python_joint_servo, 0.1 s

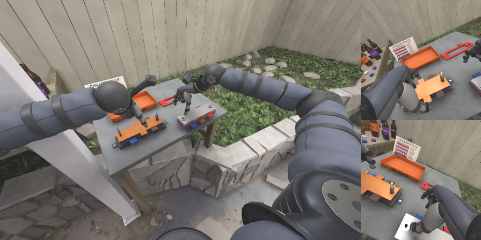R joints 83 65 -79 105 81 -56 38, 569 -250 84, -4 29 -96, 99 16 1, 47, tips 15 4 124, 15 89 125, 6 43 74, -10 41 65, -22 39 59. L joints 93 16 -85 104 54 -85 103, 539 -63 117, 6 -29 -96, -99 -16 -2, 47, tips 15 -4 125, 15 -89 126, 7 -43 74, -10 -40 66, -21 -39 59. Torso joints 551. Base. Camera 125 -36 467, 66 -32 -69, -43 -90 0
right.servo_j([1.451, 1.141, -1.374, 1.839, 1.409, -0.973, 0.669])
right.gripper.move(0.047)
right.move_thumb(0.015, 0.004, 0.124)
right.move_index(0.015, 0.089, 0.125)
right.move_middle(0.006, 0.043, 0.074)
right.move_ring(-0.010, 0.041, 0.065)
right.move_little(-0.022, 0.039, 0.059)
left.servo_j([1.627, 0.286, -1.489, 1.818, 0.951, -1.480, 1.800])
left.gripper.move(0.047)
left.move_thumb(0.015, -0.004, 0.125)
left.move_index(0.015, -0.089, 0.126)
left.move_middle(0.007, -0.043, 0.074)
left.move_ring(-0.010, -0.040, 0.066)
left.move_little(-0.021, -0.039, 0.059)
torso.move(0.551)
base.move(0.000, 0.000, 0.000)

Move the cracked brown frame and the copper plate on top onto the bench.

right.servo_j([1.464, 1.041, -1.383, 1.857, 1.323, -1.001, 0.805])
right.move_middle(0.006, 0.044, 0.074)
right.move_ring(-0.010, 0.040, 0.066)
right.move_little(-0.021, 0.039, 0.059)
left.servo_j([1.628, 0.436, -1.491, 1.901, 0.971, -1.438, 1.746])
left.gripper.move(0.048)
left.move_thumb(0.015, -0.003, 0.125)
left.move_index(0.015, -0.090, 0.126)
left.move_little(-0.021, -0.039, 0.060)
torso.move(0.548)
